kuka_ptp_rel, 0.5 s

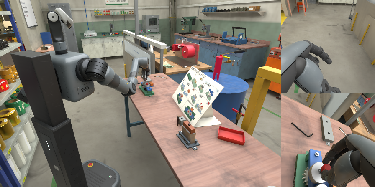R joints 43 13 -15 74 22 -73 4, 725 -135 935, 1 0 -100, 94 33 0, 12, tips 16 34 123, 25 62 124, 6 62 124, -14 43 57. L joints -27 28 32 125 39 -63 60, 412 537 937, 50 -38 -78, -51 -86 9, 36, tips 17 -10 123, 27 -82 125, 6 -44 75, -13 -40 66. Torso joints 675. Base. Camera -499 -844 1485, 76 47 -44, 52 -86 -3

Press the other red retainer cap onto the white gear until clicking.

R: PTP_REL {A1 -0.63, A2 -0.30, A3 0.54, A4 -0.76, A5 0.68, A6 1.13, A7 0.10}
R: GRIP(0.0)
L: GRIP(36.3)
